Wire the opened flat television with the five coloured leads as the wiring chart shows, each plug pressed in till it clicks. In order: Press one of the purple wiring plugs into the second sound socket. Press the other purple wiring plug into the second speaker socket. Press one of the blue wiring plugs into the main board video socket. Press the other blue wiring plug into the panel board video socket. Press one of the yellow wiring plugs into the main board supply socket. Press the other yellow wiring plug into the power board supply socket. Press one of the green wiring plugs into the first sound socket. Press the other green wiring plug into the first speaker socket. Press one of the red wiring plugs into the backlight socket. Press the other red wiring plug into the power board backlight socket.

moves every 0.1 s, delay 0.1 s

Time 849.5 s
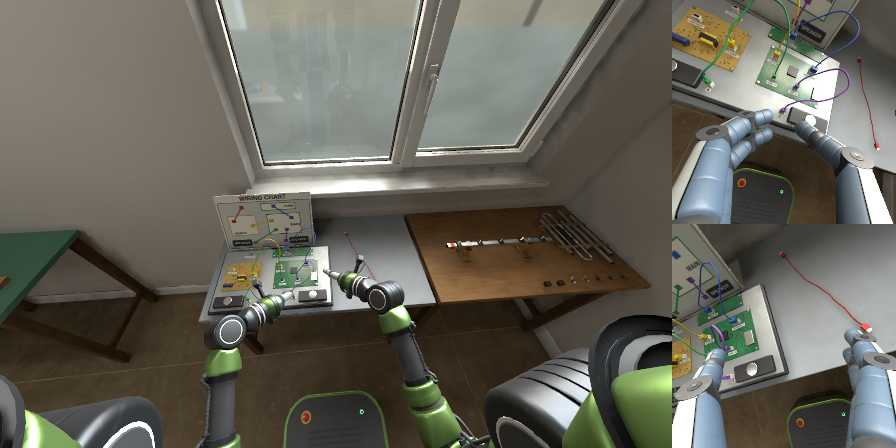C548 R509675350490579561596523487126t500425646i512574647m488574647e559655234 L452675331500579562593477529024t500521645i512480647m488480646e449651207

R509503500501495493500t500512500i500488500m500488500
R515506501501491488500t500511499i500489499m500490499
R519509503501488484500t500510499i500490499m500491499
R522512504501485482500t500511500i500489500m500490500
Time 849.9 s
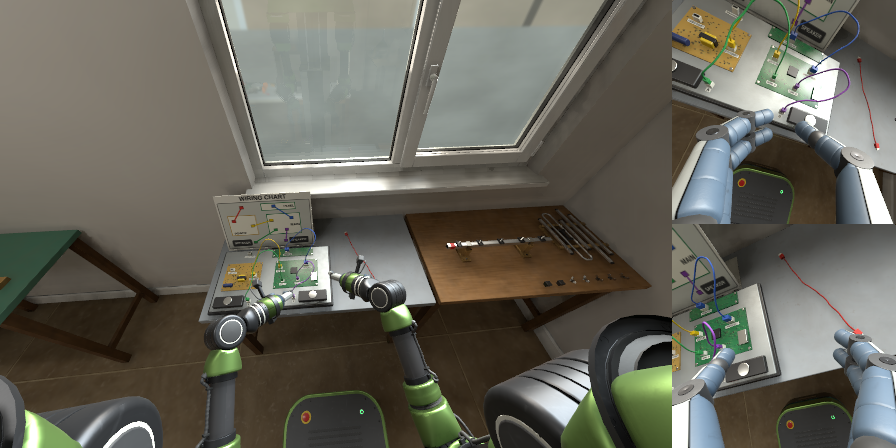C548 R512677350493579561599513494105t500438645i512560646m488561647e558655235 L452675331500579562593477529024t500521645i512480647m488480646e449651207

R523515505500484481500t500512500i500488500m500489500
R524517507499483482500t500512500i500488500m500488500
R524519508497482482500t500512497i500488496m500489499
R526522509495482484500t500512491i500488490m500488493
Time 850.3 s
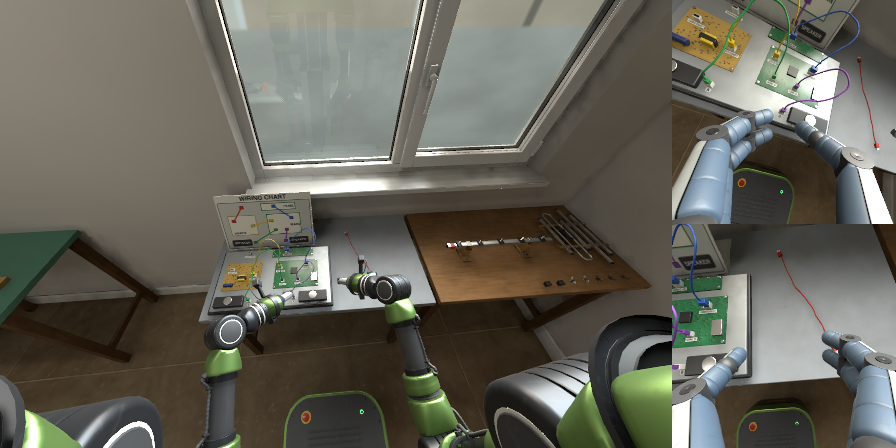C548 R520682353498580560599494512075t500453645i512545646m488547647e556656239 L452675331500579562593477529024t500521645i512480647m488480646e449651207

R528525511492482485500t500513485i500486485m500488488
R531529511487484487500t500512487i500489488m500488486
R534531511483487489500t500511492i500490493m500490490
R536533511480491491500t500511497i500490498m500490495
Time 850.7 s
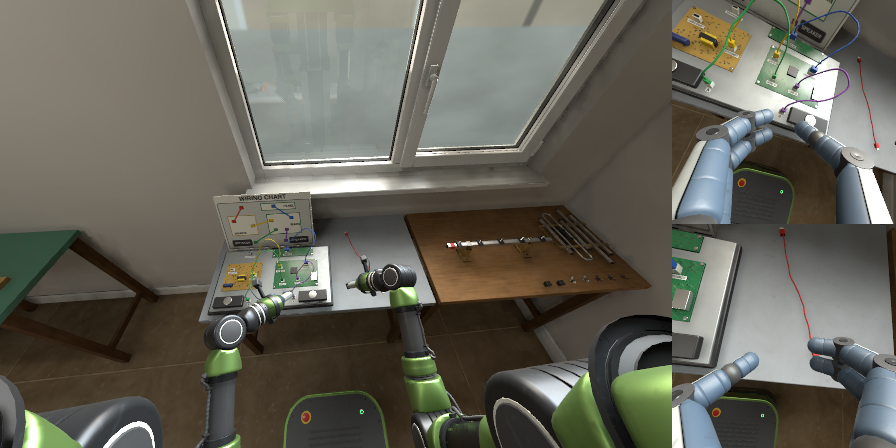C548 R528690356500585553594482529046t500468631i512530631m488532633e554656246 L452675331500579562593477529024t500521645i512480647m488480646e449651207

R537534510477494494500t500506500i500495500m500491499
R536535511476497495500t500505500i500495500m500495500
R534534511475499497500t500501500i500499500m500499500
R531530510476500497500t500505498i500496499m500498499
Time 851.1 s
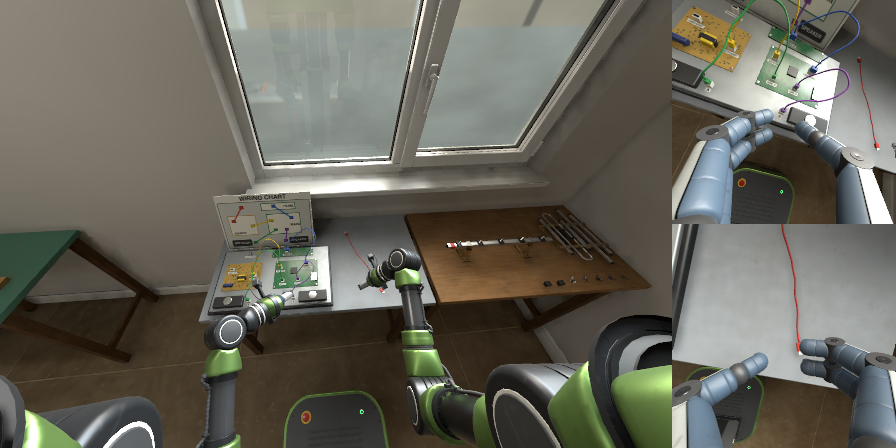C548 R540702359503596528590485540029t500476630i512522631m488523631e554655264 L452675331500579562593477529024t500521645i512480647m488480646e449651207

R528525509478501498500t500502500i500499500m500498500
R523519507481501499500t500503499i500498499m500497499
R518513506485501499500t500499500i500500501m500499500
R511507503490501500500t500499500
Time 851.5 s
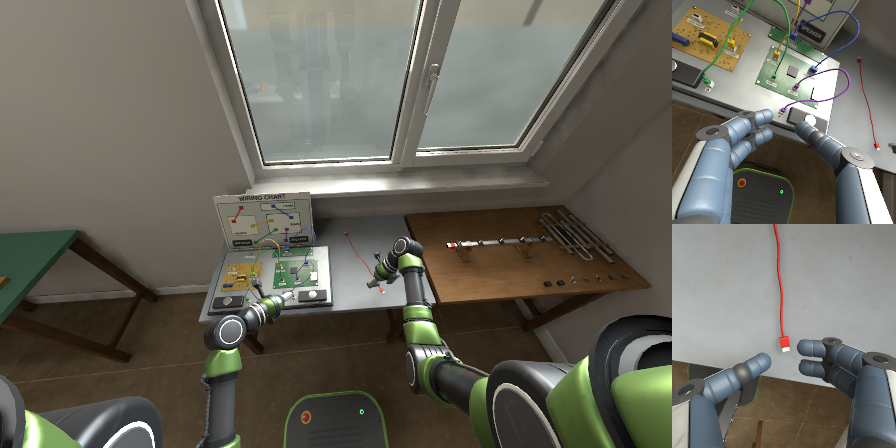C548 R547709361505600509590492542025t500479629i512521630m488521630e555652276 L452675331500579562593477529024t500521645i512480647m488480646e449651207

R506503501t500499501
hold
hold
hold
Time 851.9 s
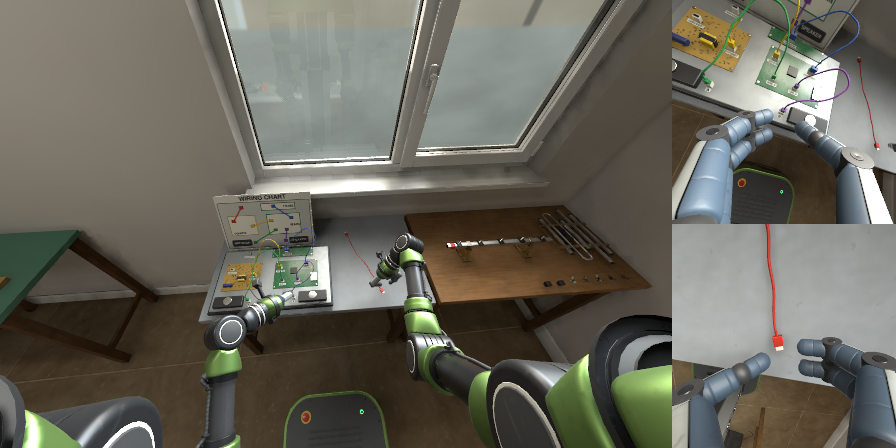C548 R550711361505600502591495542026t500478630i512521631m488521630e556650282 L452675331500579562593477529024t500521645i512480647m488480646e449651207

hold
R499505496502498497500
R498511493503497494500
R497518490504496492500
R498521490504496492500
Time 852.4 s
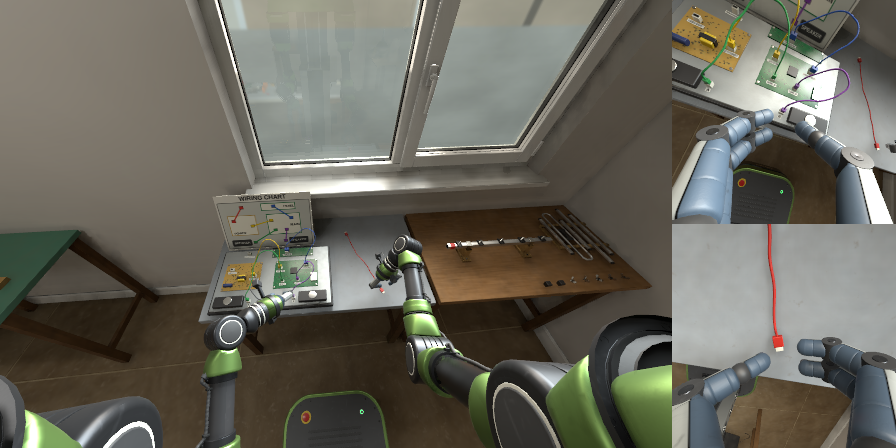C548 R549713360509600504589490544026t500478630i512521631m488521630e555651279 L452675331500579562593477529024t500521645i512480647m488480646e449651207

R498521493503497494500
R499519496
R500514498
hold
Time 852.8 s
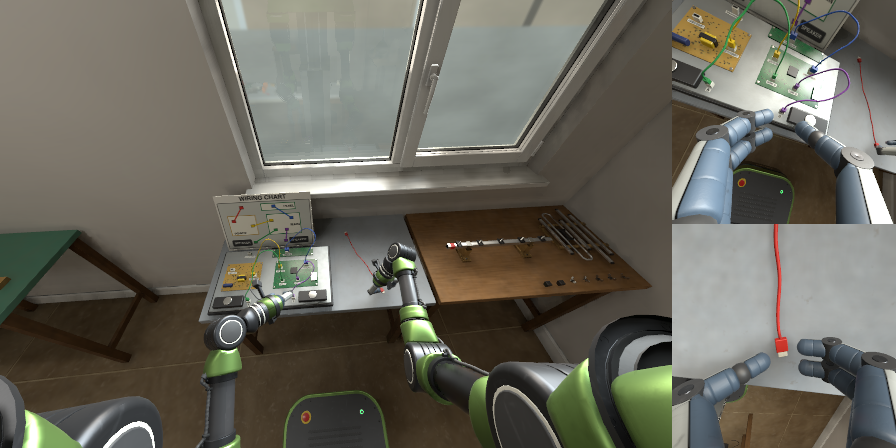C548 R549719359514599507588485546026t500478630i512521631m488521630e555652277 L452675331500579562593477529024t500521645i512480647m488480646e449651207

hold
hold
hold
R500500499
R500502499500498500500
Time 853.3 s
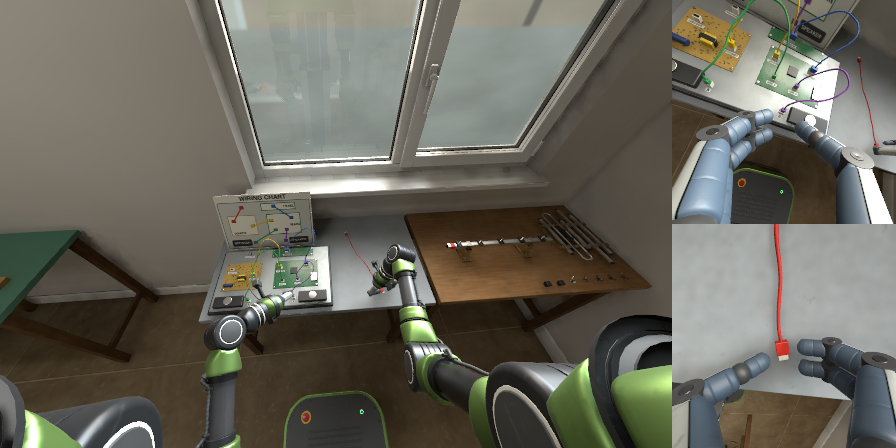C548 R549721359514599507588484546026t500478630i512521631m488521630e555652277 L452675331500579562593477529024t500521645i512480647m488480646e449651207

R500504499500497500500
R500505499500497500500
R500506499
R500505499
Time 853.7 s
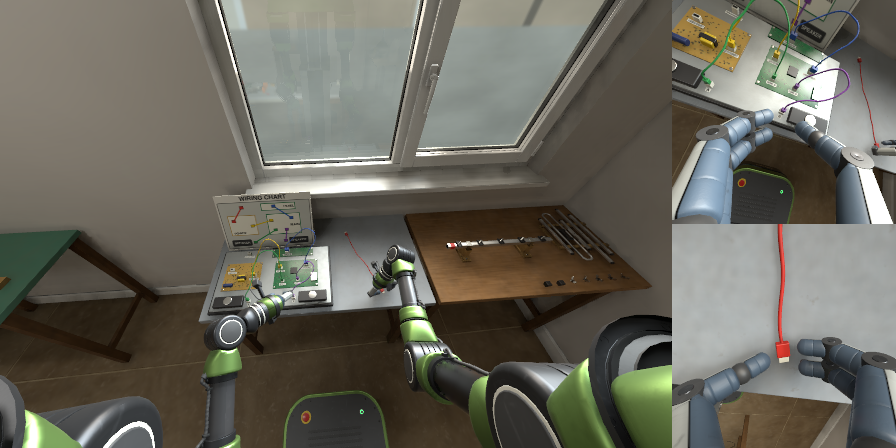C548 R549722359514599507586484548026t500478630i512521631m488521630e555652277 L452675331500579562593477529024t500521645i512480647m488480646e449651207

R500505499
R500504499
R500499499
Rt500499501
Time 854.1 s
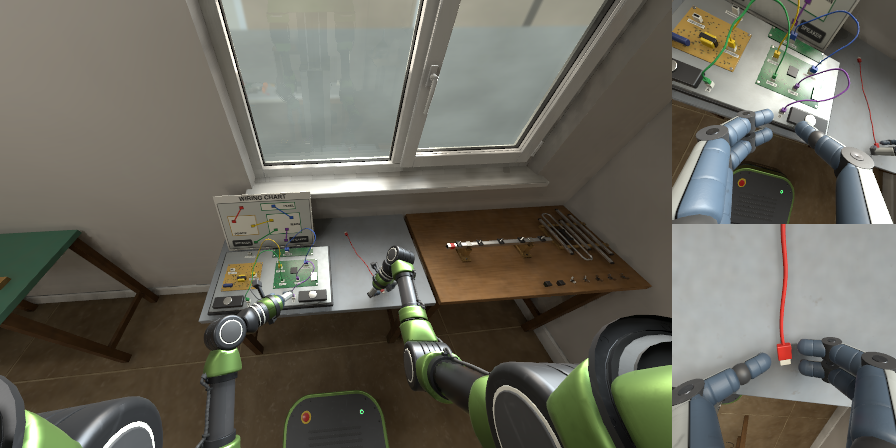C548 R549723359514599507586484548025t500479629i512521631m488521630e555652278 L452675331500579562593477529024t500521645i512480647m488480646e449651207

hold
Rt500499501
hold
hold
Rt500505500i500494499m500495500
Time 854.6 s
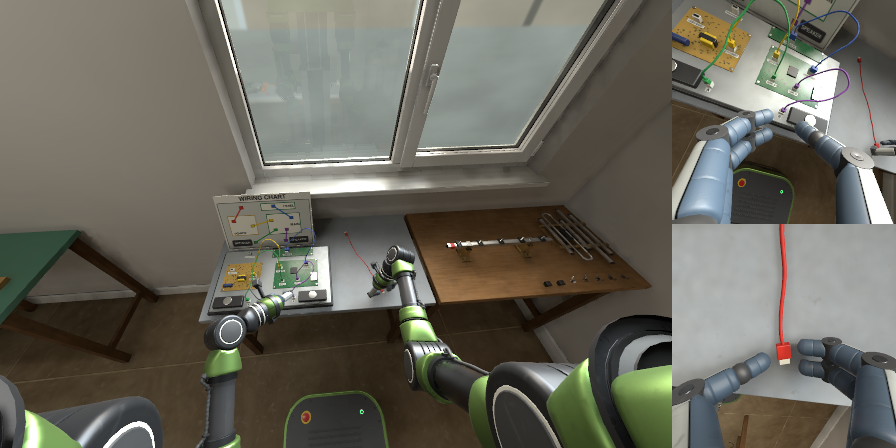C548 R549723359514599507586484548026t500478630i512521631m488521630e555652278 L452675331500579562593477529024t500521645i512480647m488480646e449651207

hold
Rt500505500i500495500m500495500
Rt500505500i500495500m500495500
Rt500505500i500495500m500495500
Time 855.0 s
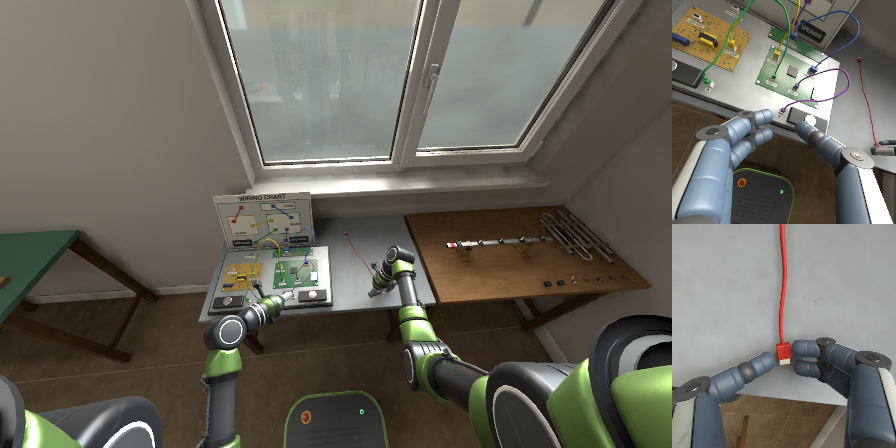C548 R549723358514599507586484548015t500483630i512515631m488516630e555652277 L452675331500579562593477529024t500521645i512480647m488480646e449651207

Rt500505500i500495500m500495500
Rt500505500i500495500m500495500
Rt500500499i500501500m500495500
Rt500499499m500495500
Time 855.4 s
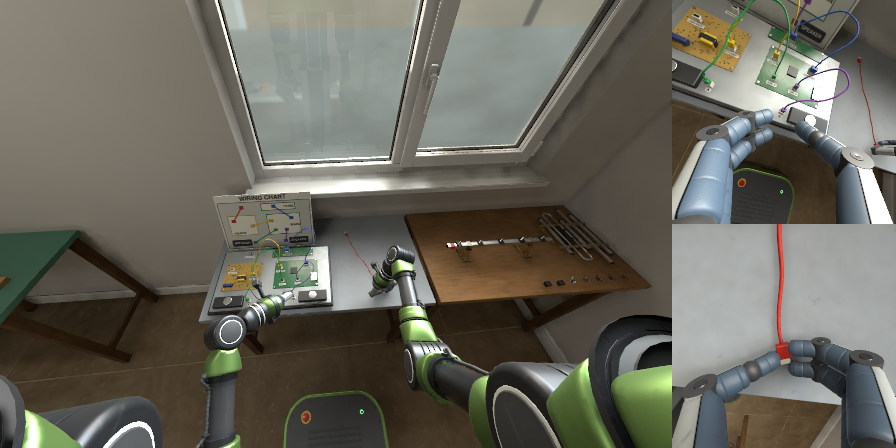C548 R549722359514599508586484548006t500488630i512512631m488509630e555652278 L452675331500579562593477529024t500521645i512480647m488480646e449651207

Ri500500499m500495500
Rt500502499i500498499m500500499
Rt500505498i500496498m500500499
hold
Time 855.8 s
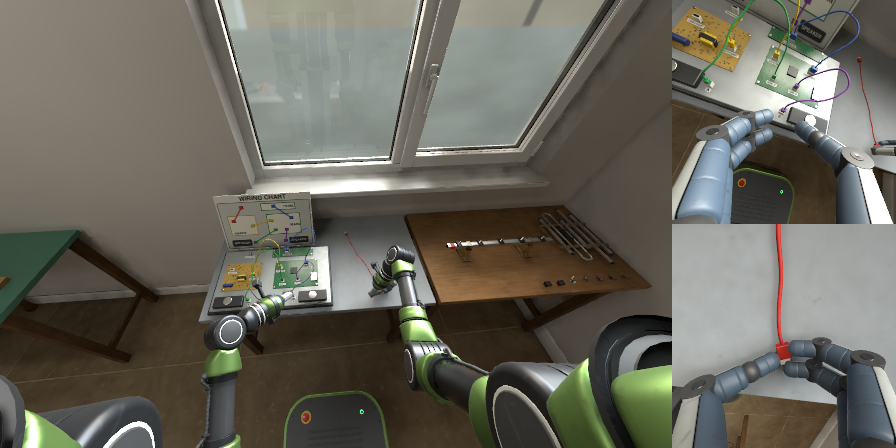C548 R549723359514599507586484548004t500488629i512512631m488507629e555652277 L452675331500579562593477529024t500521645i512480647m488480646e449651207

hold
R500496499i500495498m500499500 Lt500504500i500496500m500496500
R500492499t500503499
R500487499t500502499 Li500497500
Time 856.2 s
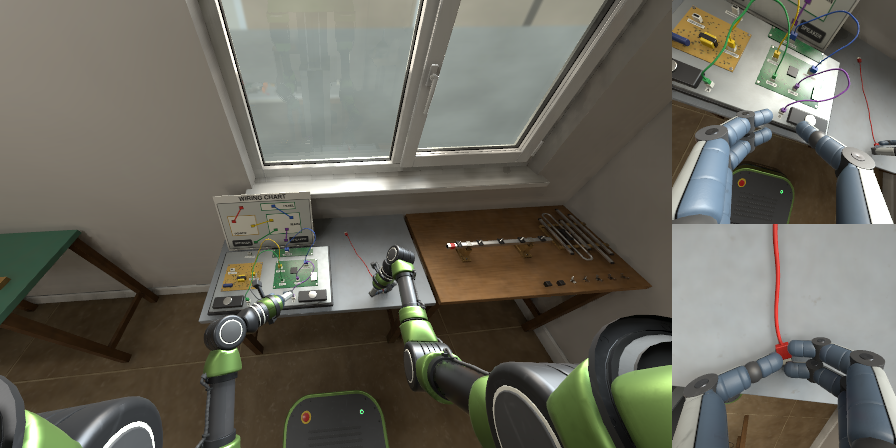C548 R549722359514599507586484548002t500490628i512512631m488506629e555652277 L452675331500579562593477529028t500523645i512478647m488479646e449651207

R500483500501499500500t500503499i500495498m500499500
R499478500503497498500t500504498m500498499
R497474501505494496500i500494497
R495466501509491493500t500505497i500493497m500498499
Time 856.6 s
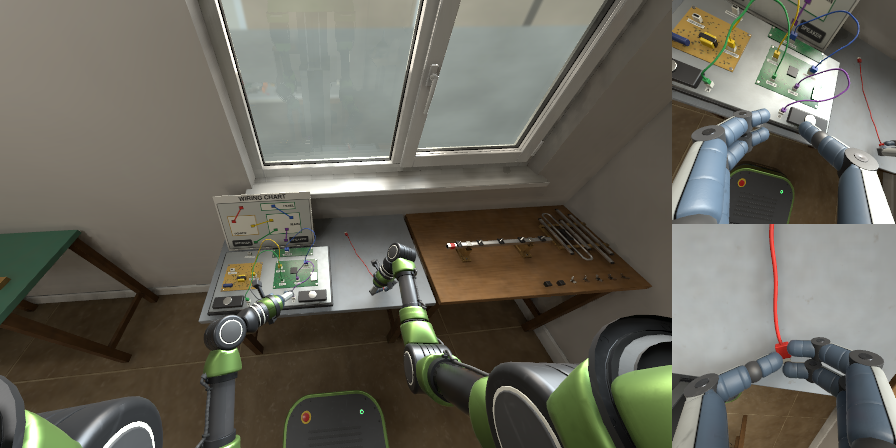C548 R549716359515598510585482550001t500490629i512512631m488505629e554652276 L452675331500579562593477529031t500525645i512477647m488476646e449651207

R494460501512489491500t500506497i500493496m500498499
R496459497514488489500i500492496m500498499
R497461494516488487500t500507496m500498499
R499464490517487486500i500491495
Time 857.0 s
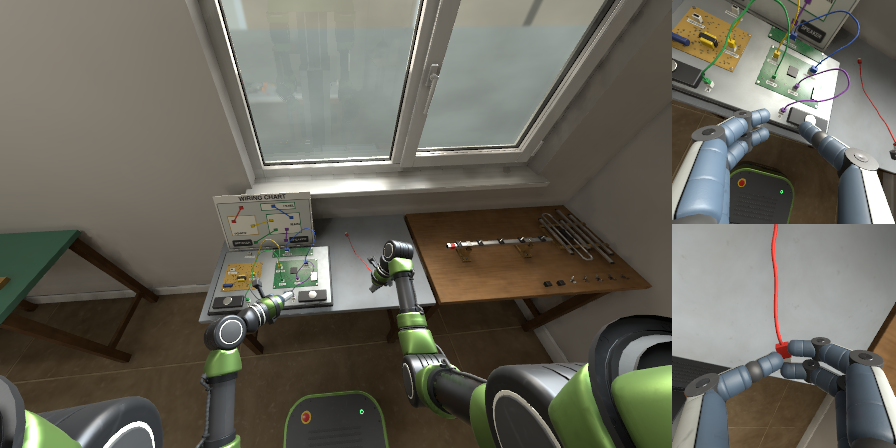C548 R548704359523594526576466556000t500490629i512512631m488503628e553654269 L452675331500579562593477529031t500525645i512477647m488476646e449651207

R499464490518487486500
R500465490518486486500
R500465491517486486500
R500466493517485487500
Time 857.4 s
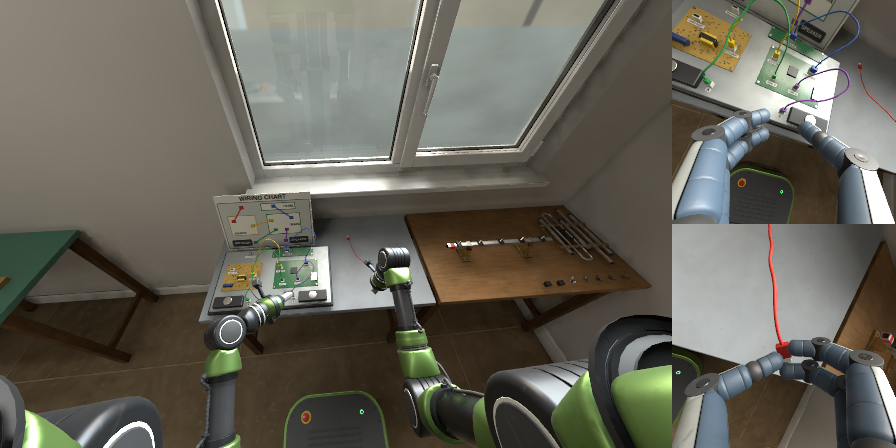C548 R548694357530584544563447558000t500490629i512512631m488502628e552656260 L452675331500579562593477529031t500525645i512477647m488476646e449651207

R499466495517485488500
R498467498517484488500
R497468499517484488500
R497469501517484488500
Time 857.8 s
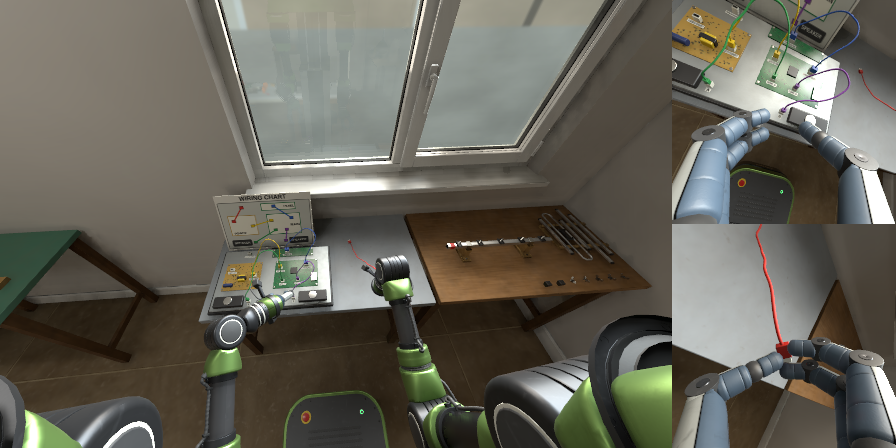C548 R547683357531569566543428555000t500490629i512512631m488502628e554656249 L452675331500579562593477529031t500525645i512477647m488476646e449651207

R497470503518484488500
R496470505518484489500
R495471507517484488500
R494470508517484488500
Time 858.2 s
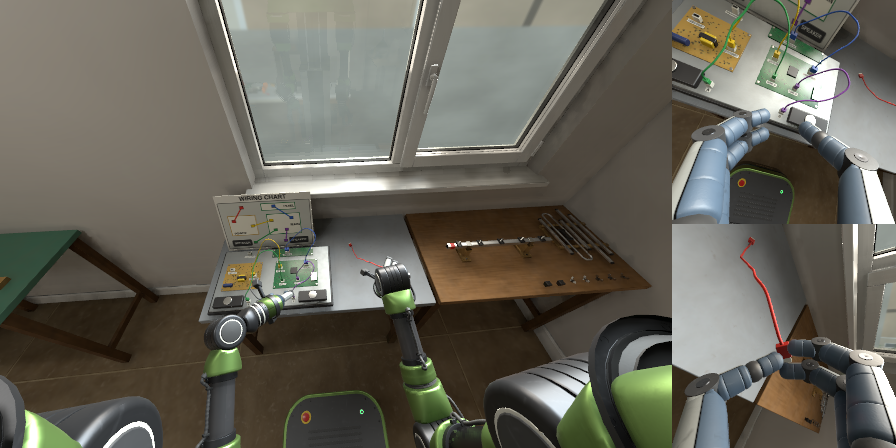C548 R546673359526551582524415546000t500490629i512512631m488502628e555656241 L452675331500579562593477529031t500525645i512477647m488476646e449651207

R493471508517484488500
R492471508517484488500
R491471508517484487500
R490471508517484487500
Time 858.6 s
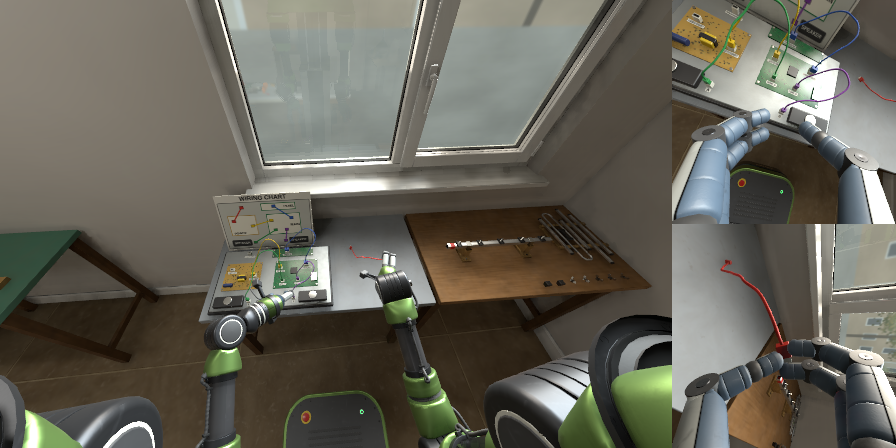C548 R543664362516533593506406532000t500490629i512512631m488502628e557656237 L452675331500579562593477529031t500525645i512477647m488476646e449651207

R489472508517484486500
R489472507517485486500
R488473506516485486500
R489476505515487488500
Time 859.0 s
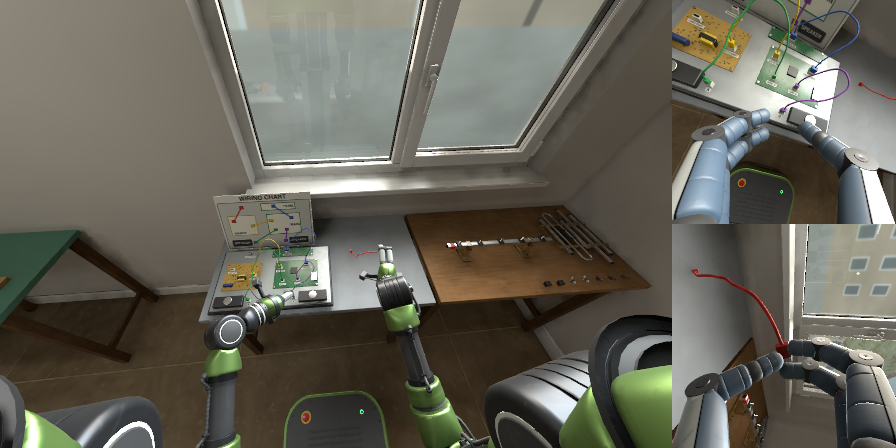C548 R540655365503514599487402515000t500490629i512512631m488502628e558655233 L452675331500579562593477529031t500525645i512477647m488476646e449651207

R490479504513489489500t500506497i500490494 L502499500
R492484502511491492500 L511496504501501500500
R493487503508493493500 L523492510501503500500
R495486509 L538486518503505499500
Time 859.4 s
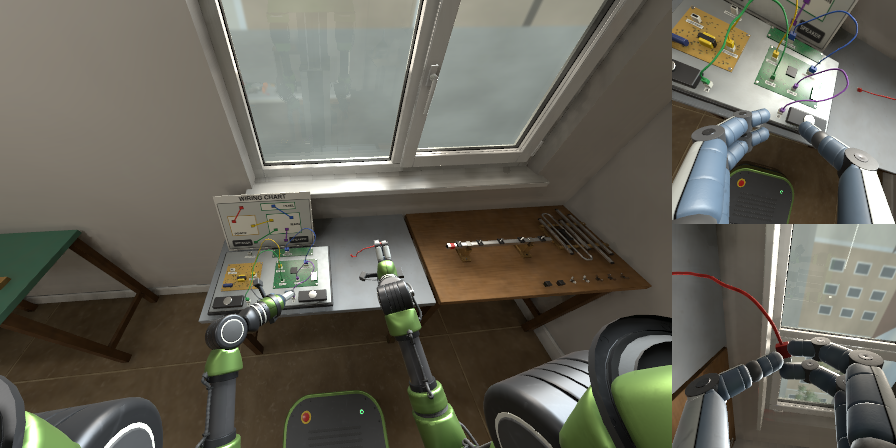C548 R537649366494503600477403502000t500490629i512512631m488502628e559655231 L453675332500578562593477529031t500525645i512477647m488476646e449651208

R496484517503498498500 L549481524505506498500
R496482526 L557478528508508498500
R496482531 L560478531510509498500
R496483533 L563482532510510499500
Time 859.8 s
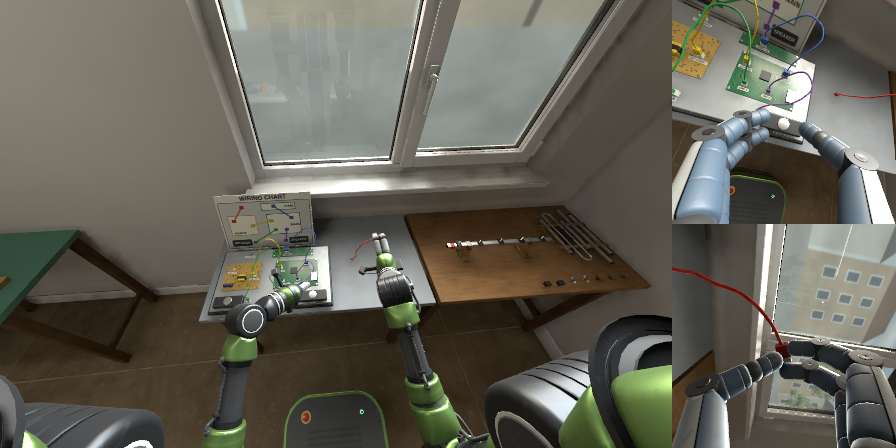C548 R535644371491500600474403498000t500490629i512512631m488502628e557656235 L468669339505575566594475521031t500525645i512476647m488476646e442653214

R497483531 L565487531509510498500
R497485528 L567494530507509498500
R497485524 L567502529505508498500
R498485520 L565512529504507497500
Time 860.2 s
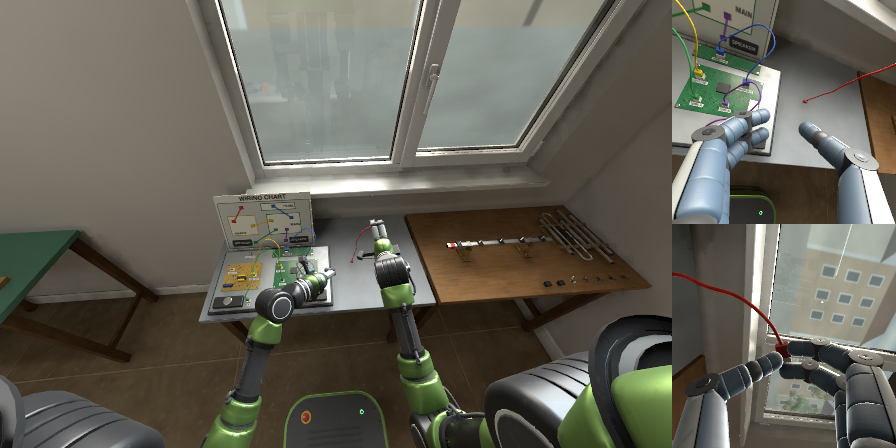C548 R534639382492500600475403498000t500490629i512512631m488502628e554656249 L491666350514568572595472509032t500525645i512476647m488476646e441656230

R498485516 L562522529503505497500
R499484511 L557533527502505497500
R499482507 L552542524503506497500
R500481503 L545552519503507497500
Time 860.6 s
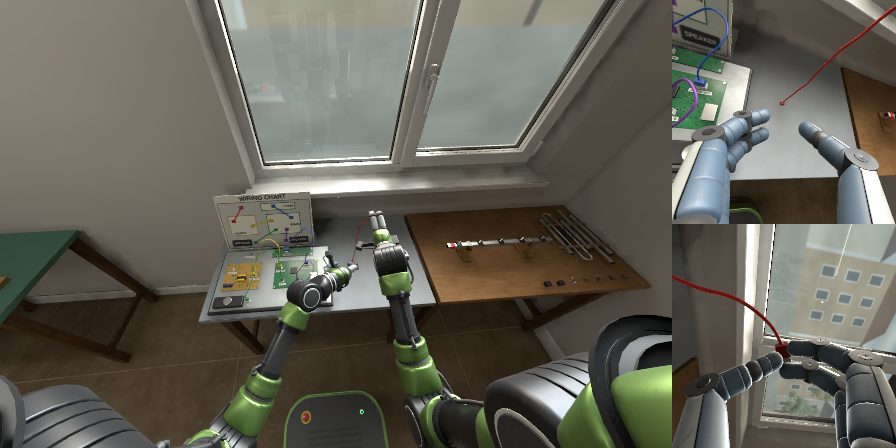C548 R533635386492500600475403498000t500490629i512512631m488502628e552656255 L509674359520566573595469502032t500525645i512476647m488476646e445656241

R499478501 L538559515504507498500
R499476499 L526562510
R499475499 L515561507503502500500
R500474499 L505554503
